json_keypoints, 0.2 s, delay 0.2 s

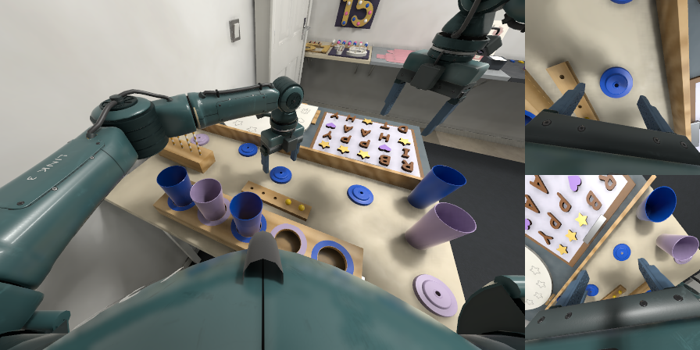R 472 -328 1084, 1 0 -100, -87 -50 0, 88. L 501 -54 918, 0 -1 -100, 51 -86 1, 94. Base. Head 0 48. Camera 108 0 1296, 67 0 -74, 0 -100 0
{"right": {"points": [470.9, -327.5, 1203.9, 518.5, -300.8, 1084.1, 424.8, -354.9, 1083.7]}, "left": {"points": [500.8, -52.7, 1037.6, 529.8, -102.7, 918.0, 471.4, -5.1, 917.1]}, "base": [0.0, 0.0, 0.000], "head": [0.002, 0.839]}

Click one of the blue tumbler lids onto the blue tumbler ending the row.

{"right": {"points": [470.8, -327.3, 1204.0, 518.4, -300.4, 1084.3, 424.7, -354.5, 1083.7]}, "left": {"points": [504.1, -59.8, 1033.3, 533.5, -110.5, 914.2, 475.1, -12.9, 912.5]}, "head": [0.004, 0.838]}
